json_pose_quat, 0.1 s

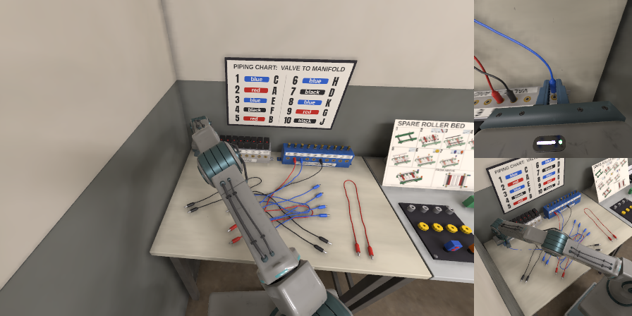R 746 276 52, 21 -2 -98, 11 99 0, 12. Base. Camera 7 148 706, 75 -2 -66, -2 -100 0
{"arm": {"position": [0.746, 0.276, 0.052], "rotation": [0.107, 0.052, 0.993, -0.005], "gripper": 0.012}, "base": [0.000, 0.000, 0.000]}

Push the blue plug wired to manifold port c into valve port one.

{"arm": {"position": [0.748, 0.276, 0.052], "gripper": 0.000}}
